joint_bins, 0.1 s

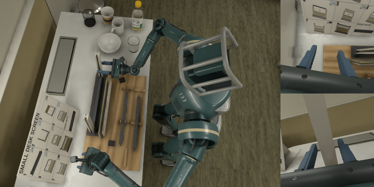R joints 52 51 -94 106 -47 -65 -63, 561 -227 143, 100 0 1, 0 -100 0, 49. L joints 71 66 -62 102 73 -73 -157, 549 339 253, 52 -10 -85, -19 -98 0, 50. Torso joints 379. Base. Camera 317 510 1443, -1 -41 -91, -100 -8 4

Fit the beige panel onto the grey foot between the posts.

125 131 127 135 128 125 126 115 128 128 128 128 128 128 128 115 128 128 128 128
